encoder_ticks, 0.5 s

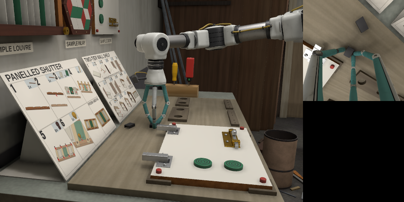R joints 75 57 -75 76 -99 88 -48, 588 -373 31, 0 0 -100, -41 -91 0, 22, tips 0 -38 200, 6 3 200, -6 3 200. Torso joints 375. Base. Camera 956 596 360, -33 -91 -23, -94 34 1
2897,2697,1191,2908,919,3047,1499,22,0,-38,200,6,3,200,-6,3,200,375,0,0,2048

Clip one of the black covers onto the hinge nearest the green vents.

2897,2697,1191,2909,919,3047,1499,18,0,-32,200,5,3,199,-6,3,200,375,0,0,2048
